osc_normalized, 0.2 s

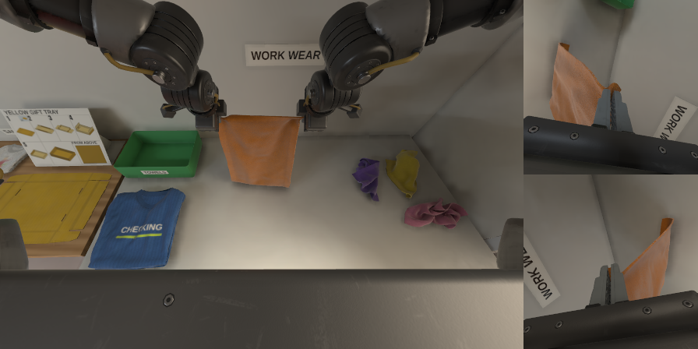R 565 -136 441, 61 0 -79, -79 0 -61, 3. L 565 136 441, 61 0 -79, 79 -1 61, 4. Base. Head 0 56. Camera 122 0 787, 56 0 -83, 0 -100 0

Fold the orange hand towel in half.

[-0.090, 0.002, -0.080, -0.012, 0.065, 0.000, 0.91, -0.089, -0.003, -0.081, -0.005, 0.065, 0.012, 0.89, 0.000, 0.000, 0.000, 0.000, 0.000]
